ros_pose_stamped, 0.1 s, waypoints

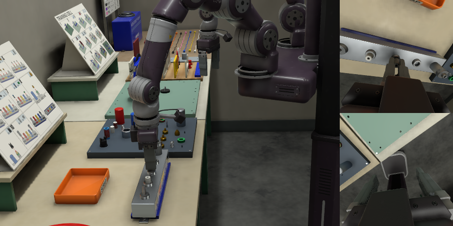R 352 -80 155, 0 0 -100, 0 -100 0, 94. L 231 546 62, 6 -11 -99, 49 -86 12, 12. Base. Camera -443 1526 648, 49 -80 -35, -86 -50 -6
right_pose: {position: {x: 0.3515, y: -0.0798, z: 0.1552}, orientation: {x: 1.000, y: 0.000, z: -0.001, w: 0.001}}
right_gripper: {position: 0.0940}
left_pose: {position: {x: 0.2308, y: 0.5463, z: 0.0618}, orientation: {x: 0.965, y: 0.255, z: 0.015, w: 0.060}}
left_gripper: {position: 0.0123}
base: {forward: 0.0000, left: 0.0000, turn_left: 0.000}

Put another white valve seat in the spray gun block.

right_pose: {position: {x: 0.3517, y: -0.0807, z: 0.1550}, orientation: {x: 1.000, y: 0.000, z: 0.000, w: 0.000}}
left_pose: {position: {x: 0.2298, y: 0.5491, z: 0.0583}, orientation: {x: 0.965, y: 0.255, z: 0.013, w: 0.057}}
left_gripper: {position: 0.0001}
base: {forward: 0.0008, left: -0.0004, turn_left: 0.000}
